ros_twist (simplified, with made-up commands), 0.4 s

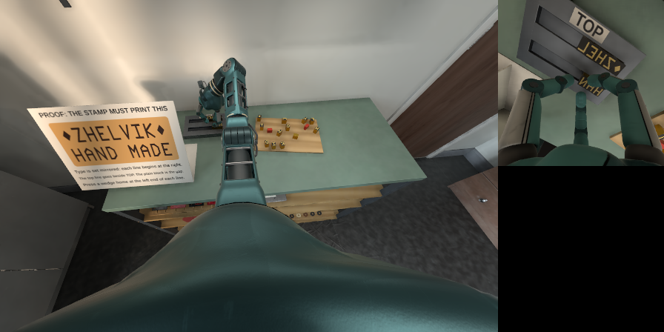R 657 98 64, 1 19 -98, 0 -98 -19, 25, tips 0 -21 151, 18 10 151, -18 10 151. Base. Camera 97 -7 599, 50 -5 -86, -11 -99 0

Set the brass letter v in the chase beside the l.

twist: {linear: {x: 0.021, y: -0.197, z: 0.039}, angular: {x: -0.14, y: -0.12, z: -0.02}}
gripper: {position: 0.016}
thumb: {thumb_x: 0.000, thumb_y: 0.000, thumb_z: 0.003}
index: {index_x: 0.000, index_y: -0.001, index_z: 0.004}
middle: {middle_x: -0.001, middle_y: -0.001, middle_z: 0.004}
cmd_vel: {linear: {x: 0.000, y: 0.000}, angular: {z: 0.000}}
